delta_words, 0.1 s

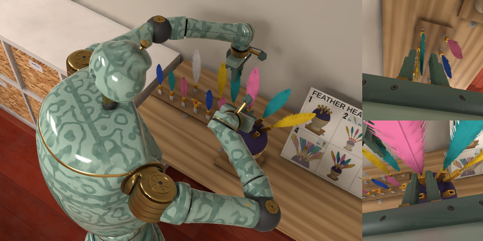R 224 1235 997, 47 55 69, 82 0 -57, 13. L 212 1318 1242, 0 100 0, -57 0 -82, 26. Base. Camera 1546, 0 79 61, 100 0 0

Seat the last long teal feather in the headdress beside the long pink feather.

R right 9 down 3 away 14 tipaway 0 close 13 L down 22 tipaway 0 close 10 B500500500
